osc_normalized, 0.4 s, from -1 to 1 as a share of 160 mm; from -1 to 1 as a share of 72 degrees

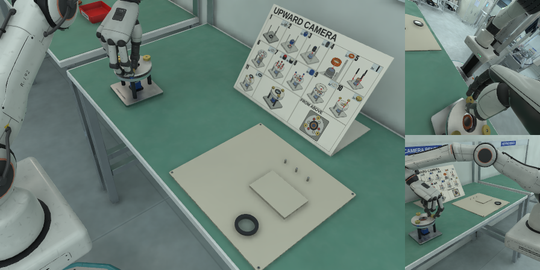R 558 308 122, 1 -1 -100, -90 -43 0, 16, tips 19 46 177, 33 83 178, 9 84 177, -14 61 79, -31 59 72. Camera 101 -565 720, 48 56 -68, 76 -65 0

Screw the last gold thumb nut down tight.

[-0.005, 0.016, 0.041, -0.003, 0.000, 0.538, 0.67, -0.006, -0.050, 0.009, 0.004, 0.041, 0.005, 0.000, 0.026, 0.005, 0.000, 0.000, 0.000, 0.000, 0.000, 0.000]
